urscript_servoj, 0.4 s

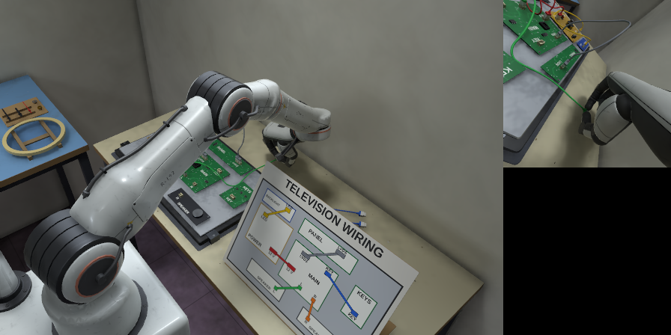R joints -10 65 65 -106 -54 69, 761 278 26, 22 9 -97, 0 100 9, 0, tips 24 51 154, 26 78 156, 9 63 90, -14 58 81, -31 59 73. Torso joints 585. Base. Camera 9 -507 967, 47 58 -67, 78 -63 0
servoj([-0.1807, 1.1340, 1.1394, -1.8455, -0.9447, 1.2020])
rq_move(255)
set_thumb([0.024, 0.051, 0.154])
set_index([0.026, 0.078, 0.156])
set_middle([0.009, 0.063, 0.090])
set_ring([-0.014, 0.058, 0.081])
set_little([-0.031, 0.059, 0.073])
set_torso([0.585])
set_base([0.000, 0.000, 0.0000])

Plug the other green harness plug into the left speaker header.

servoj([-0.1253, 1.1291, 1.0713, -1.8726, -1.3320, 1.0995])
set_thumb([0.025, 0.058, 0.151])
set_index([0.027, 0.071, 0.153])
set_middle([0.009, 0.064, 0.089])
set_ring([-0.015, 0.062, 0.079])
set_little([-0.030, 0.059, 0.072])
set_base([0.000, 0.000, 0.0001])
